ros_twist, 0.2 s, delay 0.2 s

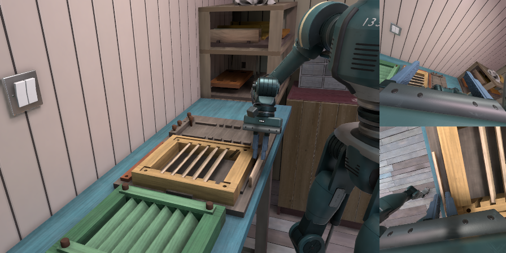R 328 -75 71, 19 25 -95, 81 -59 0, 15. L 284 101 574, 59 -78 -18, -71 -62 35, 110. Base. Camera 713 720 529, -19 -90 -38, -97 22 -4

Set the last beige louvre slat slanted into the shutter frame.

right_twist: {linear: {x: 0.002, y: -0.001, z: -0.008}, angular: {x: 0.00, y: 0.00, z: 0.00}}
right_gripper: {position: 0.015}
left_twist: {linear: {x: 0.000, y: 0.000, z: 0.000}, angular: {x: 0.00, y: 0.00, z: 0.00}}
left_gripper: {position: 0.110}
cmd_vel: {linear: {x: 0.000, y: 0.000}, angular: {z: 0.00}}
